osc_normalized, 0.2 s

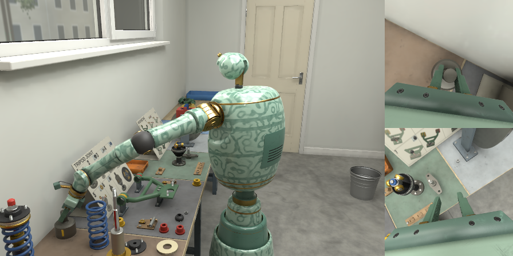R 525 -294 213, 47 11 -87, 23 -97 0, 40. L 369 791 83, 34 39 -85, 76 -65 0, 26. Base. Camera -859 1260 838, 67 -68 -29, -71 -70 0

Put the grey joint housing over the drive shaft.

[0.000, 0.000, 0.000, 0.000, 0.000, 0.000, 0.27, 0.002, -0.005, 0.167, -0.002, 0.001, -0.163, 0.76, 0.000, 0.001, 0.001]
